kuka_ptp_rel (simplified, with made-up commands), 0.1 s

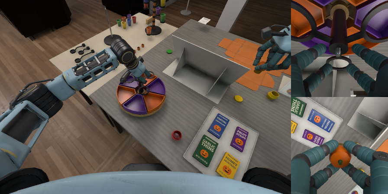R joints 104 75 -87 94 95 -106 29, 453 -423 350, 0 0 -100, 99 -15 0, 6, tips 20 -9 130, 19 14 130, -19 9 130, -19 -7 129. L joints 61 22 -65 87 58 -75 -79, 561 11 178, 29 -31 -91, 71 70 -1, 37, tips 19 26 131, 19 -28 131, -19 -20 131, -19 20 131. Torso joints 740. Base. Head 0 57. Camera 124 -2 657, 54 0 -84, 0 -100 0

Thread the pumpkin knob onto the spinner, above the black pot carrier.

R: GRIP(0.0)
L: GRIP(41.9)
L: SET_thumb({thumb_x 0.0, thumb_y -1.6, thumb_z -0.8})
L: SET_index({index_x 0.0, index_y 3.3, index_z -0.9})
